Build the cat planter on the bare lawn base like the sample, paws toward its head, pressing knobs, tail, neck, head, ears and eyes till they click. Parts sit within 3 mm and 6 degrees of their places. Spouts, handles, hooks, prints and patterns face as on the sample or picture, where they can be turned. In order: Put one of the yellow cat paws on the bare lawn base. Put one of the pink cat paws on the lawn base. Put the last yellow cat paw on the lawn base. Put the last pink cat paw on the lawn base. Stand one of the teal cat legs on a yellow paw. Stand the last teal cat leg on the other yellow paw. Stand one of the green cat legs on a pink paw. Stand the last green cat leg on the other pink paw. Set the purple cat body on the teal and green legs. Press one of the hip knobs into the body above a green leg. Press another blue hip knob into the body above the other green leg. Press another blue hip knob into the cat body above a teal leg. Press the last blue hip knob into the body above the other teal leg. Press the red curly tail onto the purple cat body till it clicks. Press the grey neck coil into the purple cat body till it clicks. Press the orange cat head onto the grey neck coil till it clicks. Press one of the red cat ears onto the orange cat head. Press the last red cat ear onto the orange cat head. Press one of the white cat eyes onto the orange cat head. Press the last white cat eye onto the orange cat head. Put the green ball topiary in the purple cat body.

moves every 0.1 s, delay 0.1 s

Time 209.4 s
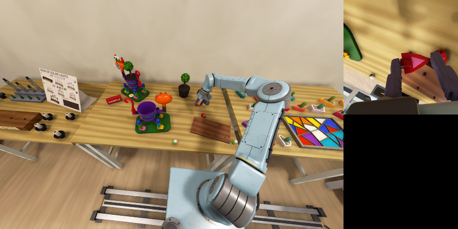C551 R540649401462592488585539535040e599576341

R484506500509484506500e505515504
R484505500509484506500
R484505501509484506500
R483506501509485506500
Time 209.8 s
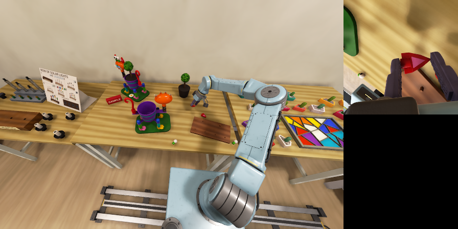C551 R534651401457590490572540557040e600580342

R483506501510485506500
R484506501510485505500
R483505501511485505500
R483506501511485505500
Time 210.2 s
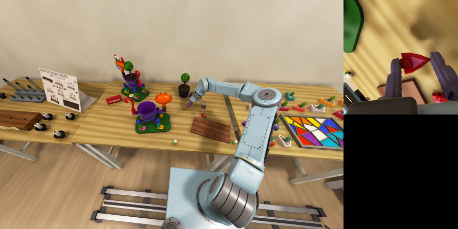C551 R526653401451587493553536577040e600586344

R484507501510485505500
R484507501510485505500
R484507501510486505500e500519505
R490505500507492503500
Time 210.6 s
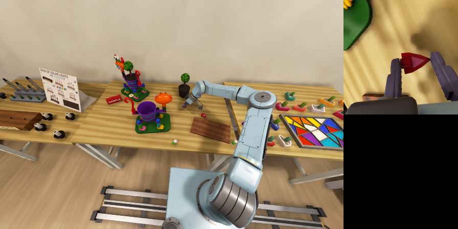C551 R519656402446584495531525592040e600592346

hold
hold
hold
hold
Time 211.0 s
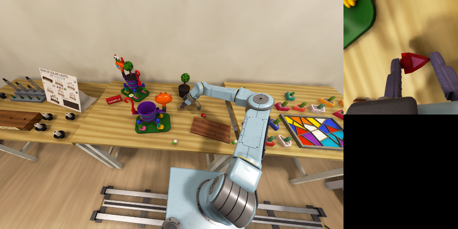C551 R517657402444583496523520595040e600595346

hold
R500500500500499500500
R499500500
hold
hold
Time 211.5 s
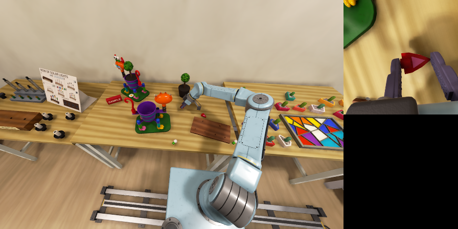C551 R516657402444583496523520595040e600595347

hold
R491506501504494502500
R483512501508489504500
R482517500506491503500
R488517500503495502500
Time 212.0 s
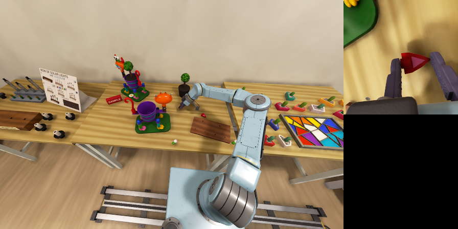C551 R512661402442581496512514598040e598600349

R494512500
hold
R500500500
hold
